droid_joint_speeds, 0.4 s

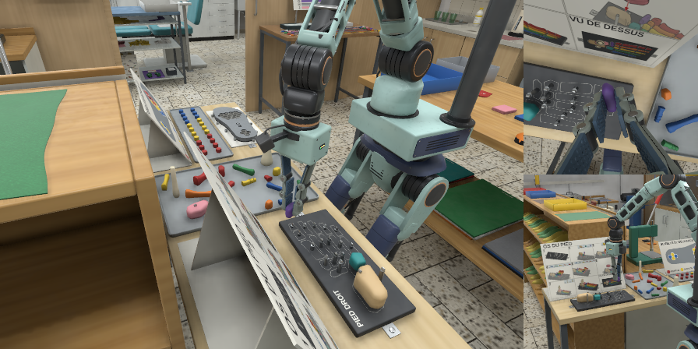R joints -12 34 20 100 -15 49 12, 479 227 961, 0 -1 -100, 46 -89 1, 15. Torso joints 392. Base. Camera 764 697 1389, -34 -76 -55, -92 39 3

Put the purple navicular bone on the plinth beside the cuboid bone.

[-0.61, 0.14, -0.17, -0.24, 0.11, 0.08, 1.12, 1.00, 0.000, 0.000, 0.000, 0.000]
